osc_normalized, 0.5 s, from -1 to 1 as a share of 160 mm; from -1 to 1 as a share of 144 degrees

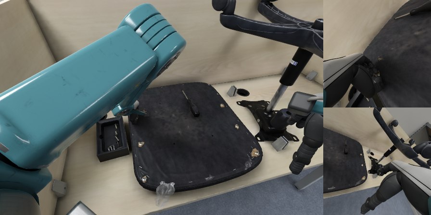R 427 -85 345, 0 0 -100, 100 0 0, 96, tips 15 -12 123, 21 106 124, 4 106 125. L 502 391 65, 1 0 -100, -86 -51 0, 1, tips 18 -35 106, 19 -58 107, 7 -44 72. Camera 148 43 596, 62 37 -69, 51 -86 0

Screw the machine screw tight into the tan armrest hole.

[0.000, 0.000, 0.000, 0.000, 0.000, 0.000, -1.00, 0.000, 0.000, 0.000, 0.000, 0.000, 0.000, 0.000, 0.000, 0.000, 0.023, -0.006, -0.001, 0.000, -0.001, -0.342, 1.00, 0.000, 0.000, 0.000, 0.000, 0.000, 0.000, 0.000, 0.000, -0.017]
